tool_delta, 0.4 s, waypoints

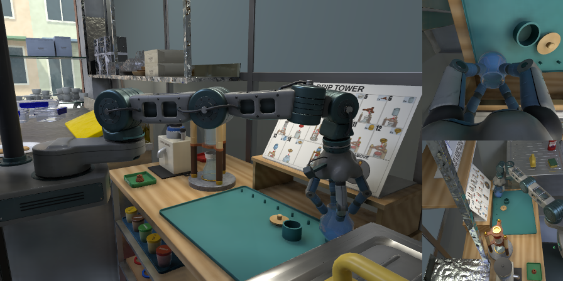R 315 333 683, 15 98 9, 21 -12 97, 46, tips 0 -31 157, 31 0 157, 0 33 158, -33 0 157. Base. Camera 1192, 0 23 97, 100 0 0

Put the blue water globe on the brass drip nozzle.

R500505476500500500485t500517493i477500490m500473488r526500488 B500500500
